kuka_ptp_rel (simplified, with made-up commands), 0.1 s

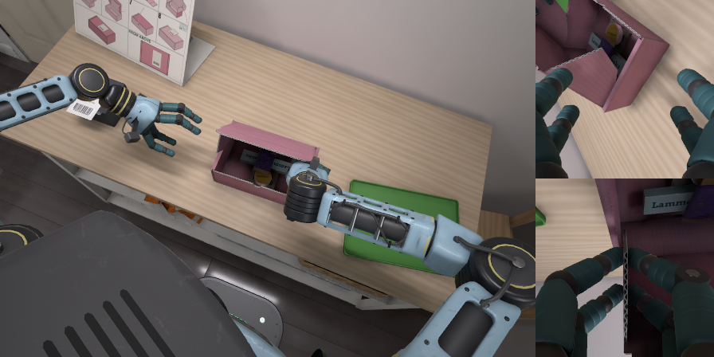R joints 87 35 -106 122 38 -76 10, 485 -67 145, 63 5 -78, -1 100 5, 0, tips 19 -6 131, 19 7 131, -19 7 131, -19 -7 130. L joints 68 82 -85 107 131 -53 -57, 442 240 162, 14 -74 -66, -44 55 -71, 86, tips 19 51 131, 19 -51 132, -19 -51 131, -19 51 131. Torso joints 727. Base. Camera 137 -57 862, 37 9 -92, 37 -93 6

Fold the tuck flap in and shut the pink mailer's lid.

L: PTP_REL {A1 1.60, A2 -1.06, A3 -3.29, A4 -2.18, A5 5.36, A6 -0.26, A7 -2.23}
L: GRIP(86.3)
